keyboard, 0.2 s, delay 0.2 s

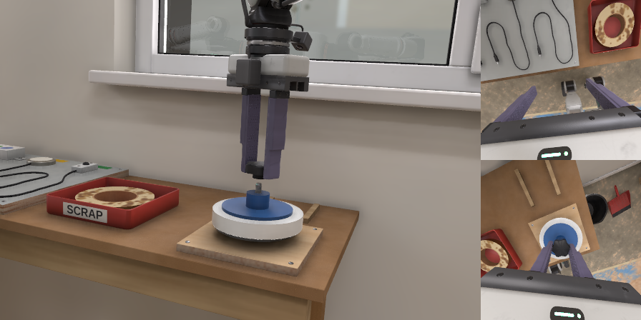R 38 132 660, 0 100 0, 63 0 -78, 41. L -475 73 732, 0 100 0, 93 0 -37, 128. Base. Camera 253, 1 18 98, 100 -6 0

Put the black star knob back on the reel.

R> f2 x40
